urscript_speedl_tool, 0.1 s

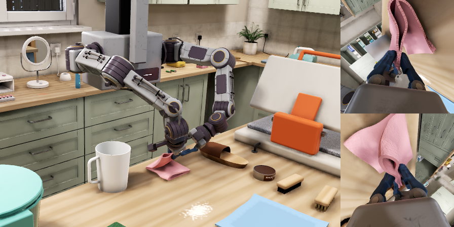R 44 595 1346, -3 79 62, -62 -50 60, 4. L 76 593 1377, -76 54 -36, 65 61 -46, 4. Base. Camera 671, 2 31 95, 100 -6 0

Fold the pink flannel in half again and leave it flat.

speedl(in_tool([0.016, -0.058, 0.026, -0.19, 0.01, 0.10]), a=5) # right
rq_move(253) # right
speedl(in_tool([0.000, 0.056, 0.017, -0.06, 0.29, -0.60]), a=5) # left
rq_move(255) # left
set_base([0.000, 0.000, 0.00])
